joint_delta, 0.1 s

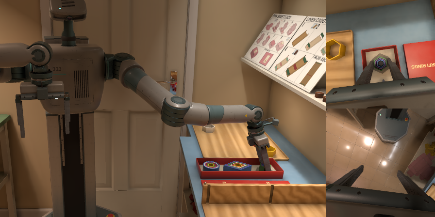R joints 105 33 -88 115 -74 94 -97, 510 -114 274, 0 0 -100, 0 100 0, 128. L joints 76 12 94 81 110 67 -19, 507 782 29, 8 33 -94, 97 -25 -1, 51. Torso joints 671. Base. Camera 1619 -95 694, -90 32 -30, 32 95 4

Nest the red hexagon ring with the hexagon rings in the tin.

L511499492507492509497500 B500500500
